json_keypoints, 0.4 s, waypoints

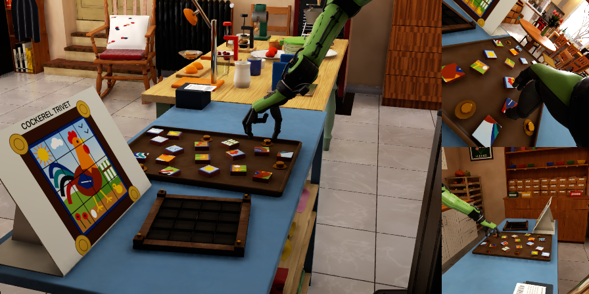R 275 -506 77, 3 -2 -100, 66 -75 3, 55, tips 15 12 124, 23 81 125, 7 82 125, -10 40 66. Base. Camera 1397 391 605, -67 -64 -37, -69 72 1
{"arm": {"points": [271.8, -504.2, 196.7, 250.4, -477.9, 75.6, 299.7, -534.2, 77.8], "thumb": [14.9, 11.8, 124.2], "index": [23.5, 81.4, 125.3], "middle": [6.5, 81.8, 125.3], "ring": [-10.1, 40.1, 66.0]}, "base": [0.0, 0.0, 0.000]}

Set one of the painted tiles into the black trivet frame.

{"arm": {"points": [256.9, -516.8, 172.7, 235.1, -491.5, 51.5, 285.0, -546.9, 54.0], "thumb": [15.1, 11.5, 124.2], "index": [23.5, 80.8, 125.3], "ring": [-10.1, 40.1, 66.3]}}
